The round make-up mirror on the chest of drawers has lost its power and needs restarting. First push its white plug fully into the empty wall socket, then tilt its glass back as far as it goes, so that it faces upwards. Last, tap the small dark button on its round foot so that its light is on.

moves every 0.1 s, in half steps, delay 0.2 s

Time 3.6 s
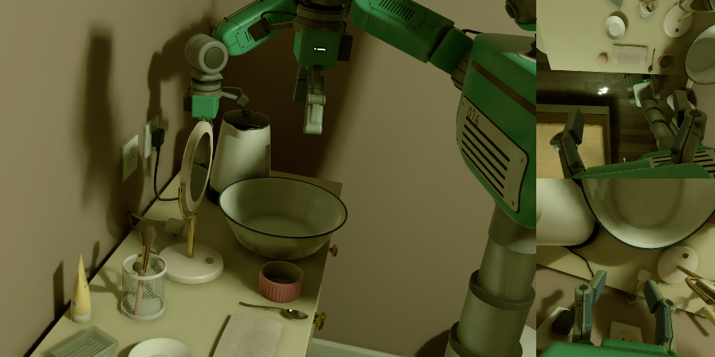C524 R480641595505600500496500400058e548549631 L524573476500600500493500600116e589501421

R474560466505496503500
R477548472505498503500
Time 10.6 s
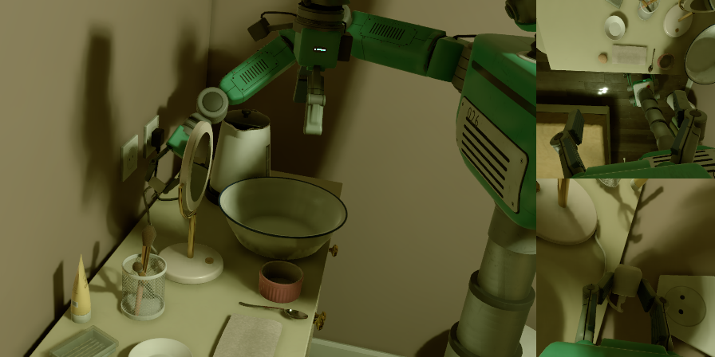C524 R457657583451571449415449511035e549572641 L524573476500600500493500600116e589501421

R500484500481530507500
R500484500481530507500
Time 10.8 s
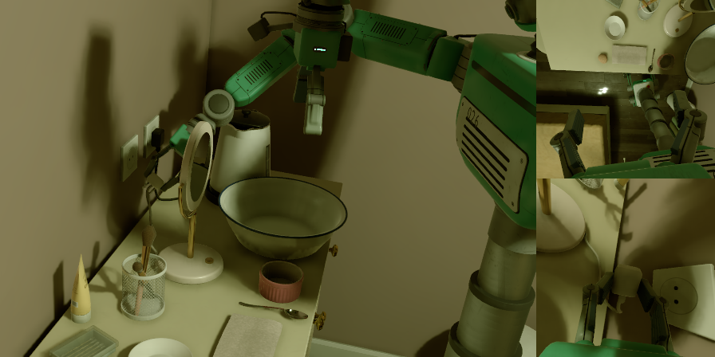C524 R456656583443566450418448525035e550571642 L524573476500600500493500600116e589501421

R500486500481530507500
R500486500479530510500e503510504
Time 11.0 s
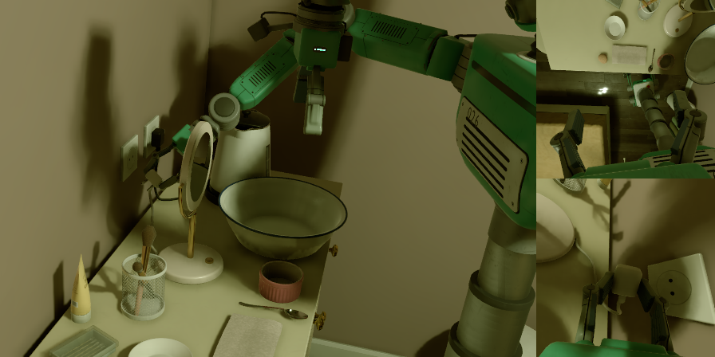C524 R456654584436561453423448538035e551571643 L524573476500600500493500600116e589501421

R500486500479530510500e500518502
R502486500477528510500e503528508
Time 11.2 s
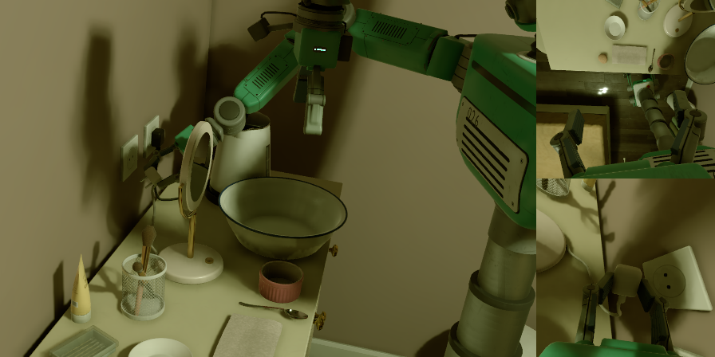C524 R456653584429556456429450550035e551572644 L524573476500600500493500600116e589501421

R502490500477528510500
R500486500475528510500
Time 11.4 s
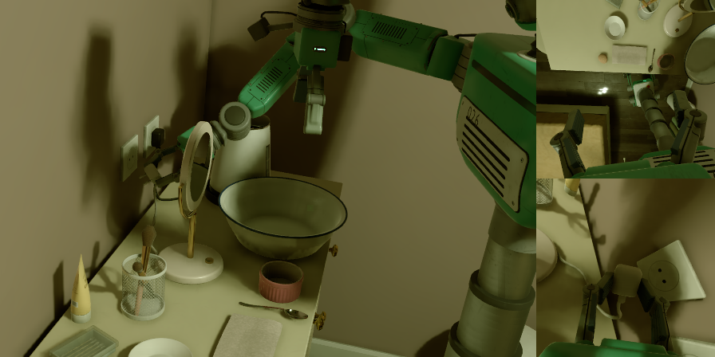C524 R455652584423549460437452561035e552573645 L524573476500600500493500600116e589501421

R502490500475526510500
R502490502475526510500
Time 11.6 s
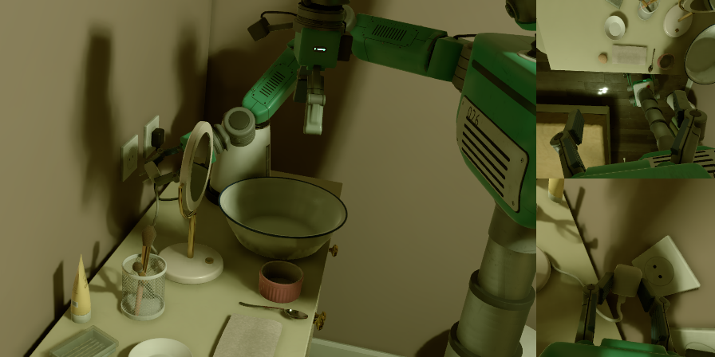C524 R455651584416542466448457574035e553577646 L524573476500600500493500600116e589501421

R502490502475526510500
R500490500476524512500
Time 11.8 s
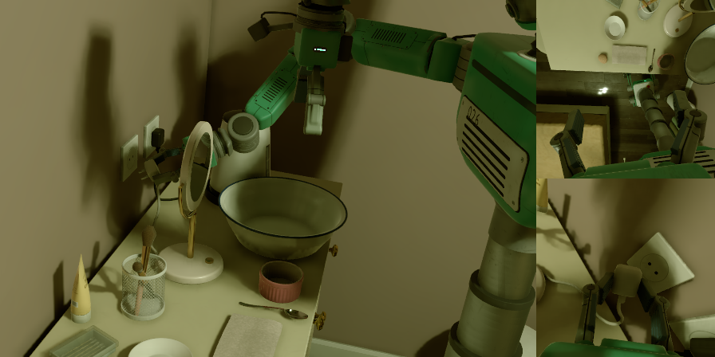C524 R455651584413537469455461580035e553579647 L524573476500600500493500600116e589501421

R500490500476524514500
R500490500474524515500
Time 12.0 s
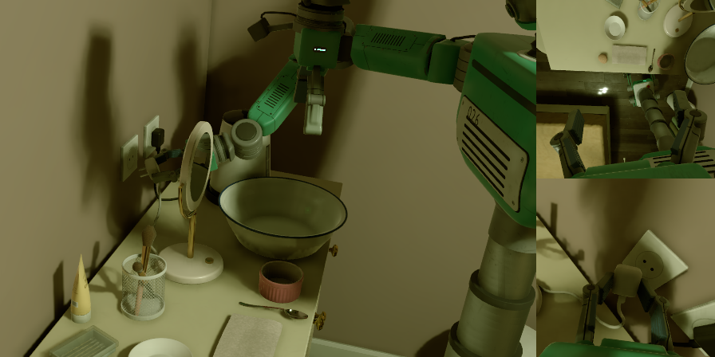C524 R455650585409532475464468588035e554583647 L524573476500600500493500600116e589501421

R500490500474524515500
R498492500476524514500
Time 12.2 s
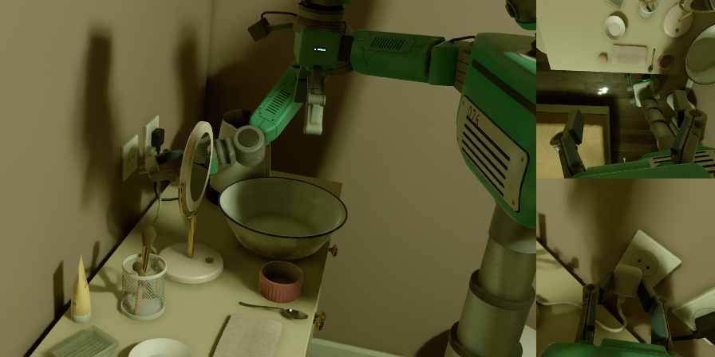C524 R455649585404523482476476594035e554589646 L524573476500600500493500600116e589501421

R496490501476524516500
R496490501480524516500
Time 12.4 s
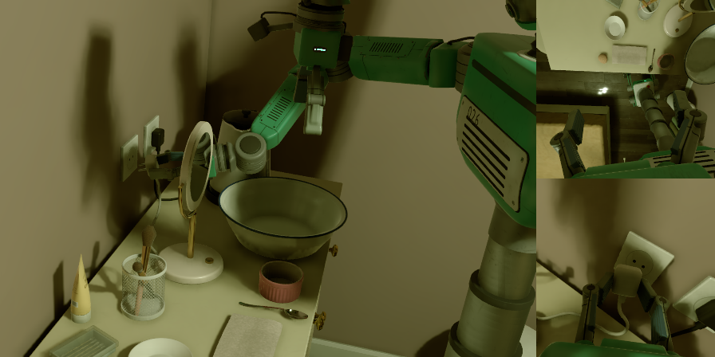C524 R454649585403518487483483597036e554591645 L524573476500600500493500600116e589501421

R496492499484522515500
R496492499488518514500
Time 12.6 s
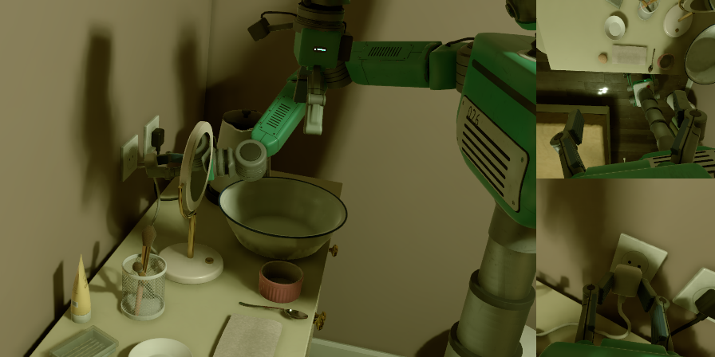C524 R454648586401512494493491599036e553594643 L524573476500600500493500600116e589501421

R495492497492514514500
R497494496496512511500
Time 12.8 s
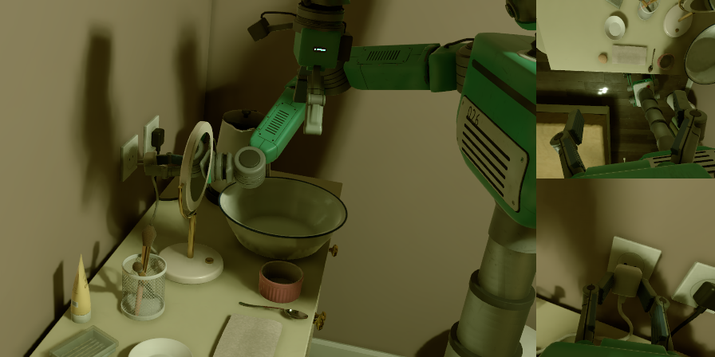C524 R453648586400507502501497600036e552598640 L524573476500600500493500600116e589501421

R499494496497508509500
R501496496499504506500
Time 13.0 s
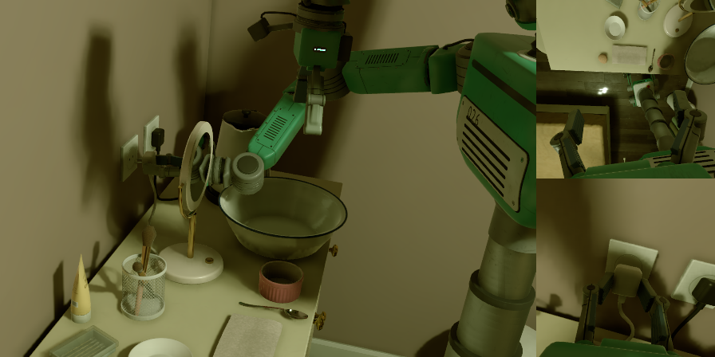C524 R452648586400502507507500600036e551600638 L524573476500600500493500600116e589501421

R502496498
hold
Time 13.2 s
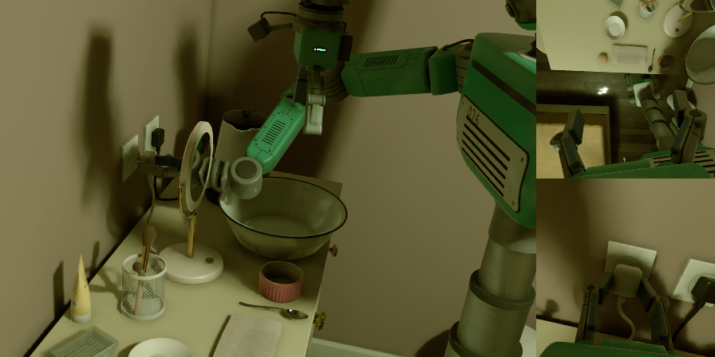C524 R452647586401498511511502599036e550602635 L524573476500600500493500600116e589501421

hold
hold
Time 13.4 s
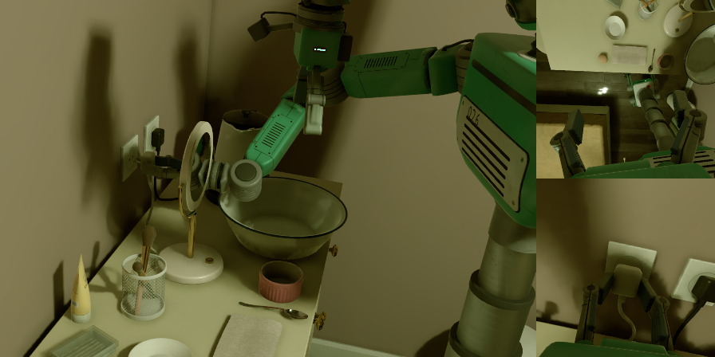C524 R452648585401498511511502599036e550602635 L524573476500600500493500600116e589501421

R498494500501502504500
R492492501501504506500
R492494499
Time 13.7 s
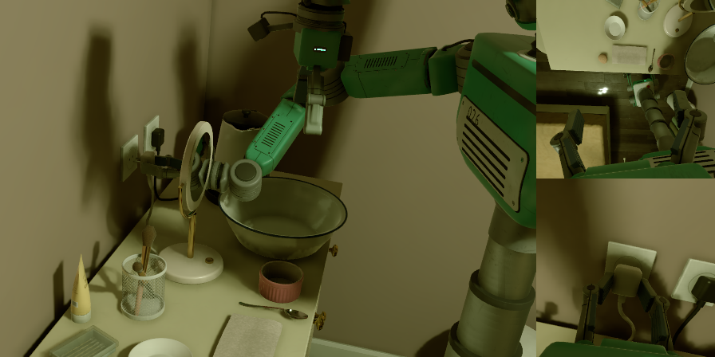C524 R452647586401497511511502599036e550602635 L524573476500600500493500600116e589501421

R494494499
R494496501
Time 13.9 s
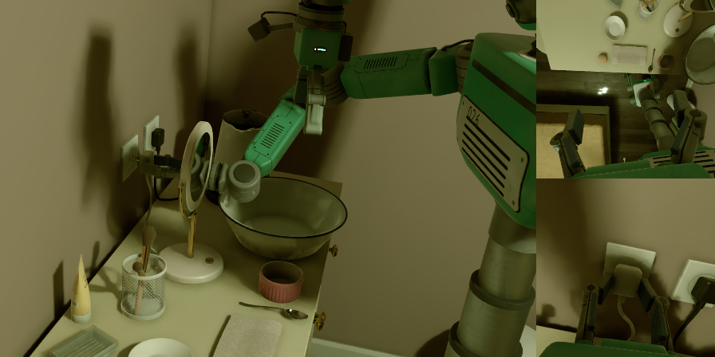C524 R451647586401496512512502599036e550603634 L525573476500600500493500600116e589501421

R494494501
R496496499
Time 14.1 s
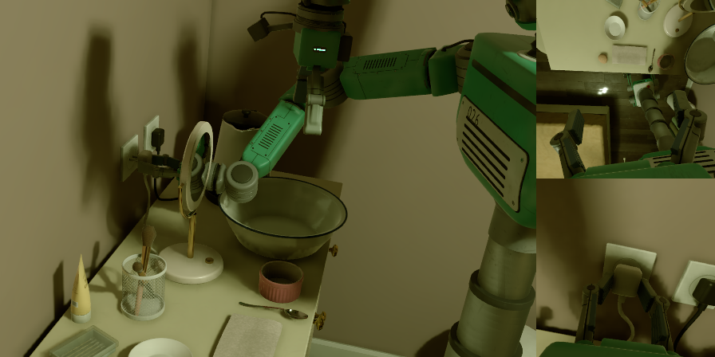C524 R450647586401495512512502599036e549603634 L524573476500600500493500600116e589501421

R496496499
R498496500
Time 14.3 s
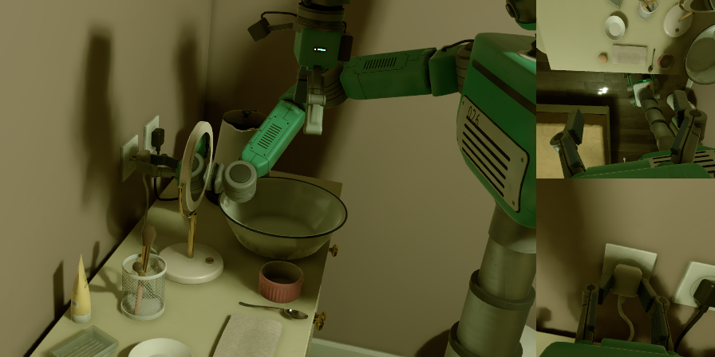C524 R449647586401495512512502599036e549603633 L525573476500600500493500600116e589501421

R498496500
hold
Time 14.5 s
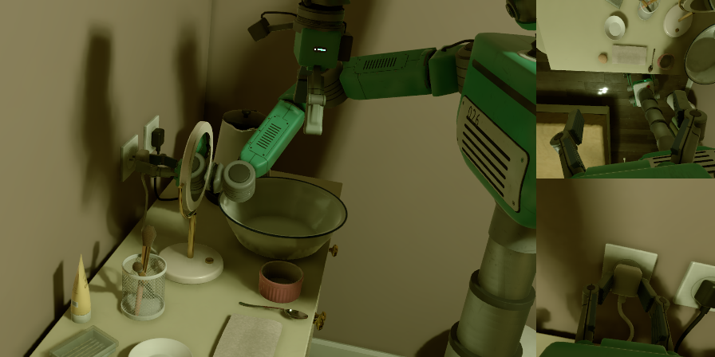C524 R448647586401495513512501599036e549603633 L525573476500600500493500600116e589501421

hold
R492496501
R486496502
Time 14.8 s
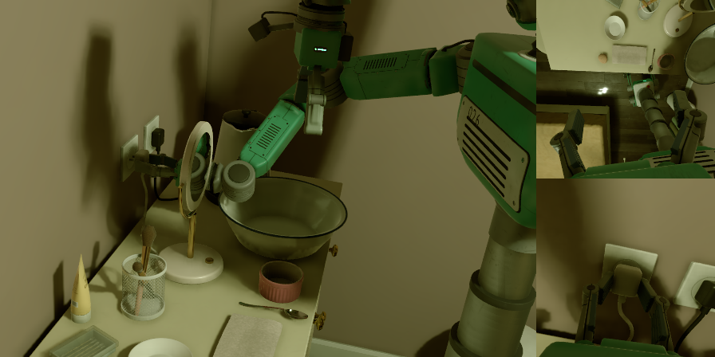C524 R448647586401495512512501599036e549603633 L525573476500600500493500600116e589501421

R480496503
R478496504
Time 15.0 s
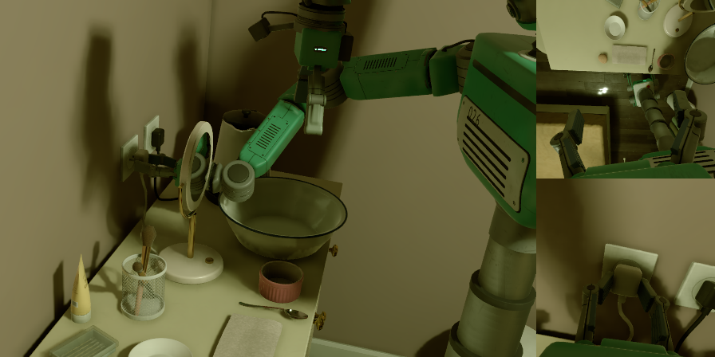C524 R448647586401495512512501599036e549603633 L525573476500600500493500600116e589501421

R476496504
R470496505
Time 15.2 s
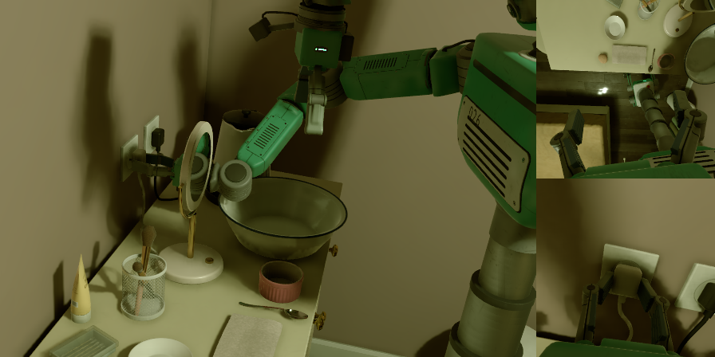C524 R446647586401495512512501599036e548603632 L525573476500600500493500600116e589501422

R467496506
R465494506
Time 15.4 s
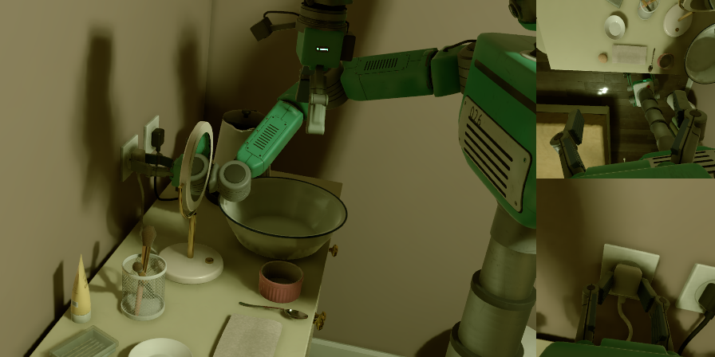C524 R446647587401494512512501599036e548603631 L525572475500600500493500600116e588501422

R467494508
R465494508
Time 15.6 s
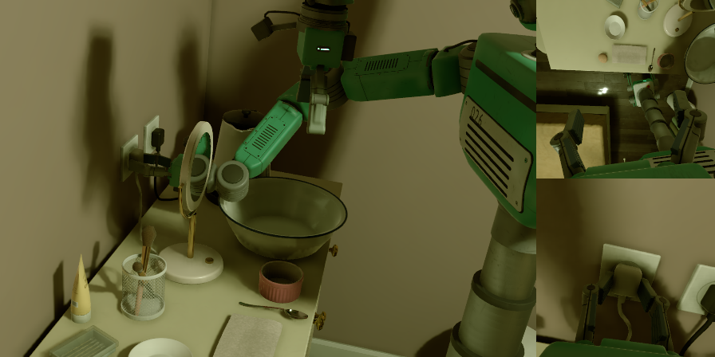C524 R445647587401494513513501599036e548603630 L526572475500600500493500600116e588501422

hold
R465494508498500500500
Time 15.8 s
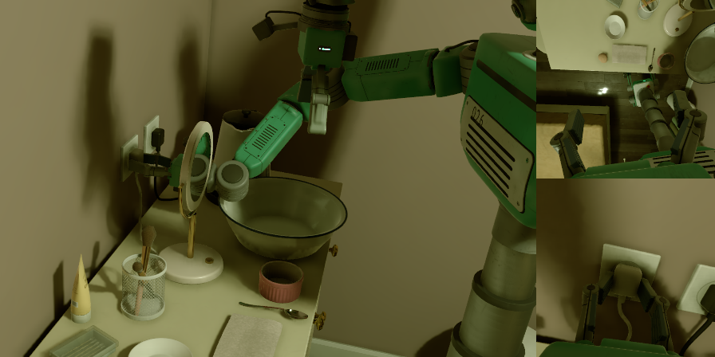C524 R445647587401495513513501599036e548604630 L526572475500600500493500600116e588501422

hold
hold
R472494505
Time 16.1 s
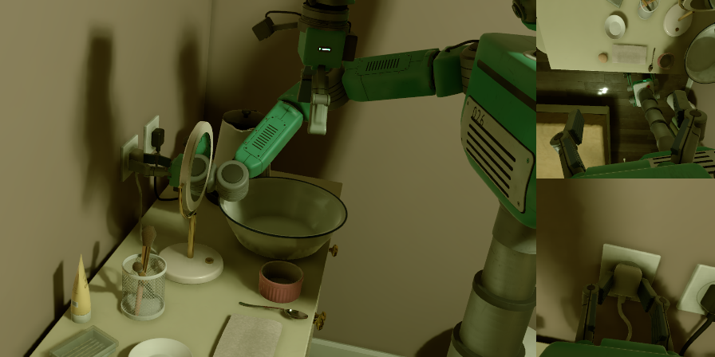C524 R445647587401495513513501599036e548604630 L526572475500600500493500600116e588501422

R480494503
R488494502
R494494501
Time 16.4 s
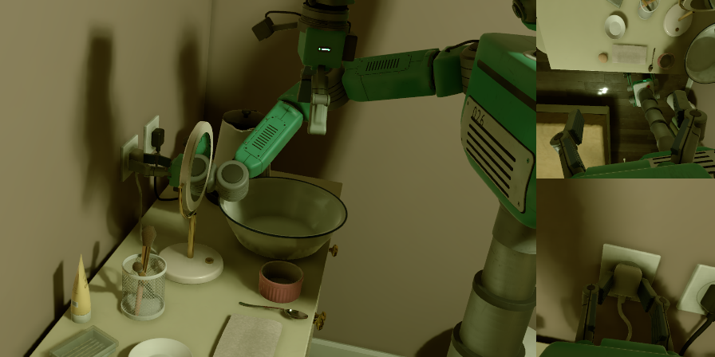C524 R445647587401495513513501599036e548604630 L526572475500600500493500600116e588501422

R500494500
R504494499498498500530
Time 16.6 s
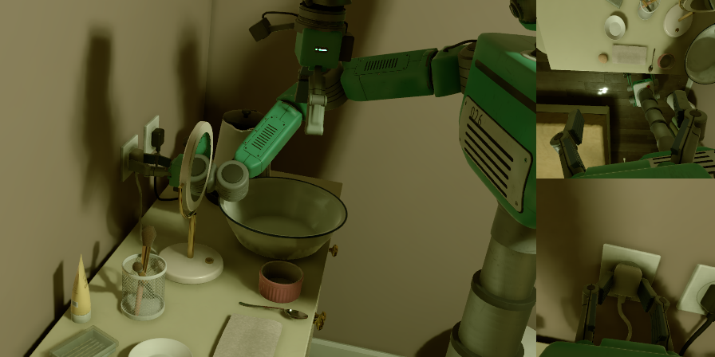C524 R445647587401495513513501599036e548603630 L525573475500600500493500600116e588501422

hold
hold
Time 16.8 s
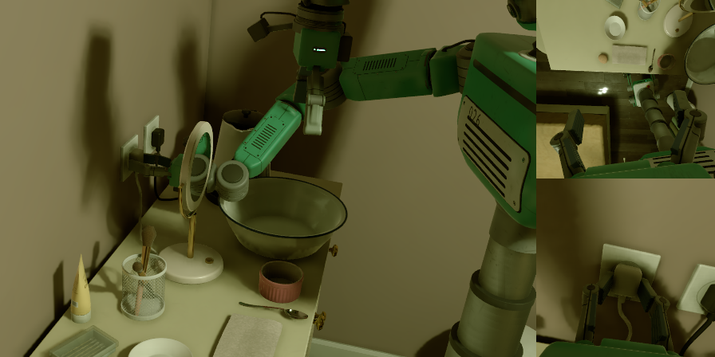C524 R445647587401495513513501599036e548603631 L524573475500600500493500600116e588501422

hold
R506496497500500500500
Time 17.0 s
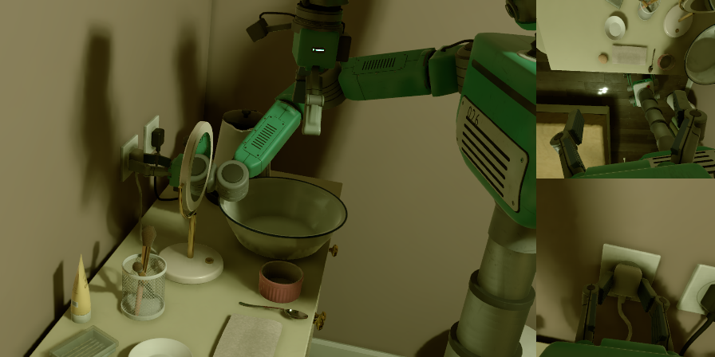C524 R445647587401495513513501599040e548603631 L524573476500600500493500600116e588501422

hold
R504496497 L502500500500500500460
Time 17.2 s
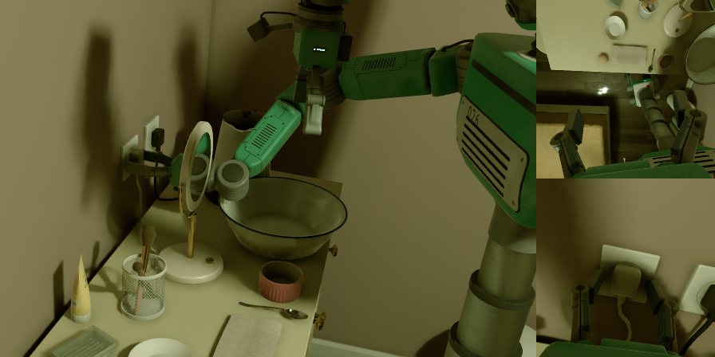C524 R445647587401495512512502599066e548603631 L524573476500600500493500600116e589501421

R512488500500496500500 L496518511504500501460
R525478504500492500500 L488540524511502502460
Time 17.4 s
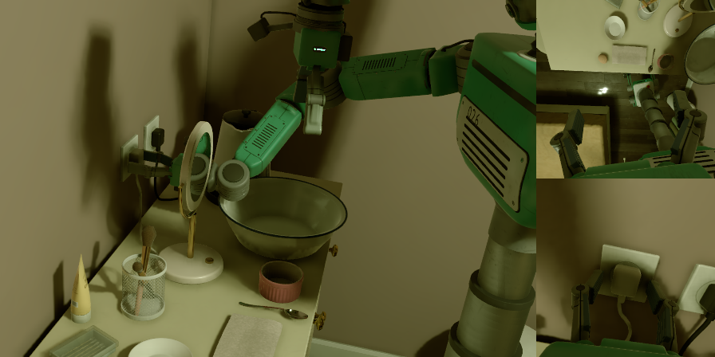C524 R445647587401495513513502599066e548603631 L524573476500600500493500600116e588501422

R536470508498488498500 L482560538514502502460
R542462511495488497500 L478572547516500501460
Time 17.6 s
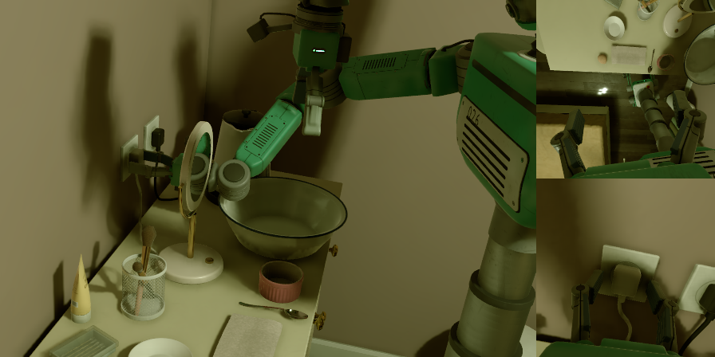C524 R447646587401495511511502599066e549601635 L523576478500600502493498600099e586502422

R549450516493488497500 L474582551518498501460e439548511
R558444516493490495500 L472584551520498501460
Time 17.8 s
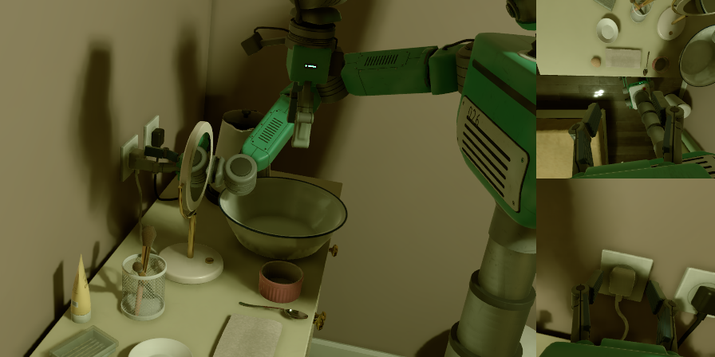C524 R451643588400496506506503600066e552598641 L521583482499600508494492599076e581505424

R561438514493494493500 L472586551520498501460
R563436509493498493500 L472584551521498502460
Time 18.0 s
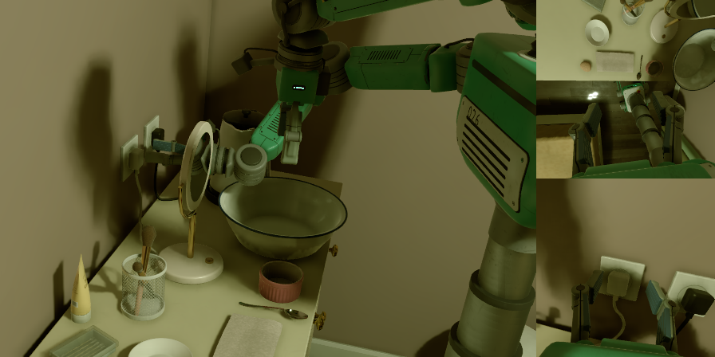C524 R455639589400497503503505600066e554596644 L519590486499599512493488599076e578508424

R563440503495502493500 L472584550520496501460
R566442495496504490460 L472584550520496501473e441572512
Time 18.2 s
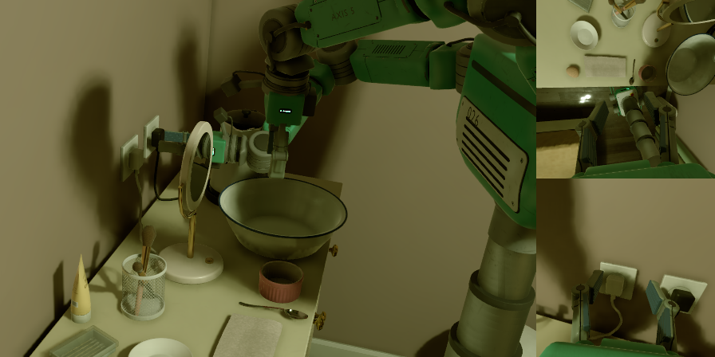C524 R461633591400500501501507600066e559592651 L515599492500598519492481598043e572513426

R566444484498506490460 L472586550520496501500
R567448476498506490460 L472586550520496501500
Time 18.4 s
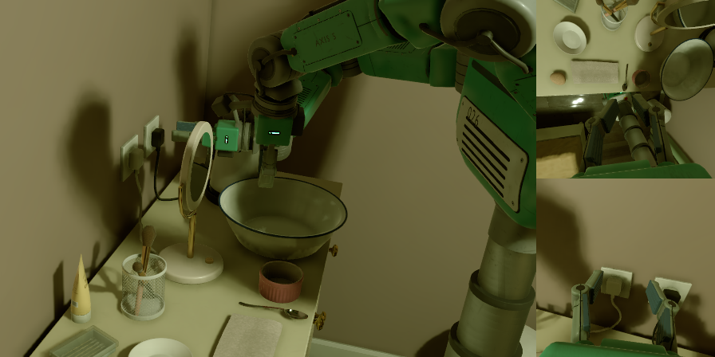C524 R468627592400503501502510600066e563588656 L512608498500597526491474596014e566519428

R565454466500506490500 L472584551520496501500
R563458456500504488460 L472584551520496501500
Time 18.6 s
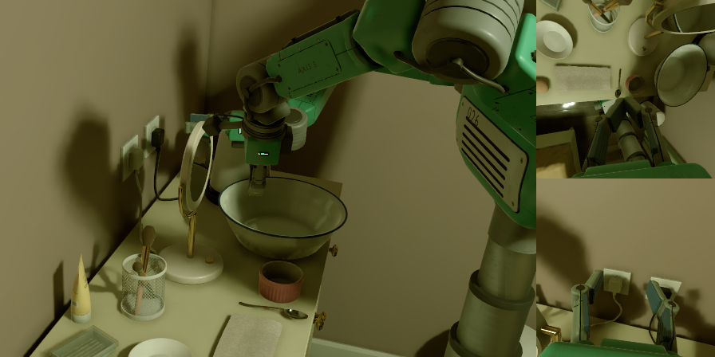C524 R475622591400507503504511599065e565585658 L509618504500594533490467594000e560527429

R557462445500504488475 L472586551518494501500
R550468437500504486500 L472586550519494503500
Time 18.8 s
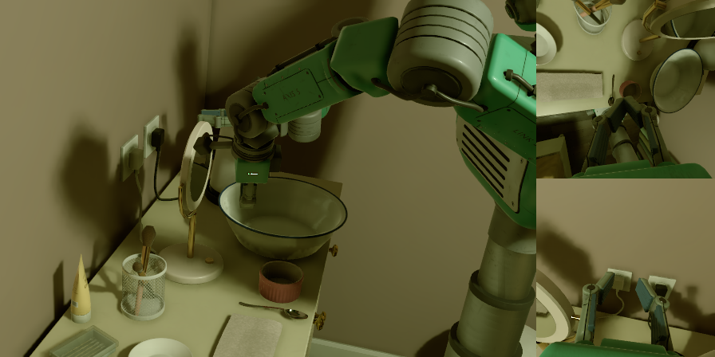C524 R483616587401512505507511599026e565582659 L505629511499591541488459590000e553540433

R540476426498504486500 L472584551519496503500
R527482420498504486500 L472584550517496503500e472612525
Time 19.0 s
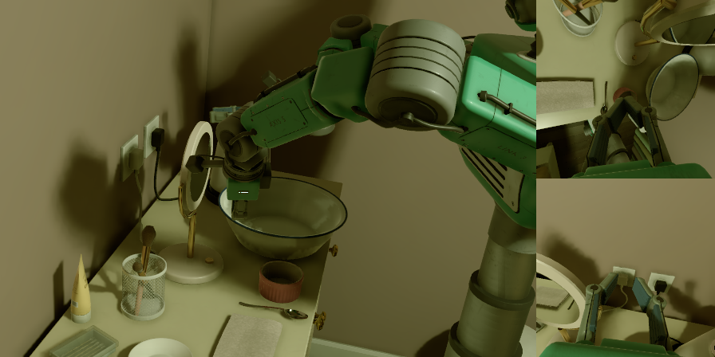C524 R488613583401516506508511599026e563581657 L503637515499589545486455588000e551544434

R512490417500506488500 L470584550517496505500
R498494419500506490500 L470584550515496505500
